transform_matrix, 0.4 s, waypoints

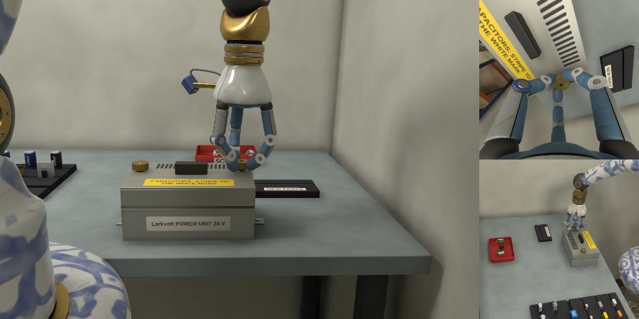R 456 -120 100, -1 1 -100, 81 -58 -1, 17, tips 0 -14 147, 19 3 146, -16 6 144. Base. Camera -151 -278 274, 93 25 -26, 26 -97 2
matrix: 0.585 0.811 -0.009 0.456 0.811 -0.585 0.008 -0.120 0.001 -0.012 -1.000 0.100; gripper: 0.017; thumb: 0.000 -0.014 0.147; index: 0.019 0.003 0.146; middle: -0.016 0.006 0.144
base: 0.000 0.000 0.000

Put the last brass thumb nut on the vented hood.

matrix: 0.998 0.060 -0.001 0.460 0.060 -0.998 -0.003 -0.126 -0.001 0.003 -1.000 0.101; gripper: 0.002; thumb: 0.000 0.001 0.140; index: -0.001 -0.001 0.136; middle: -0.004 0.003 0.138
base: 0.000 0.000 -0.001
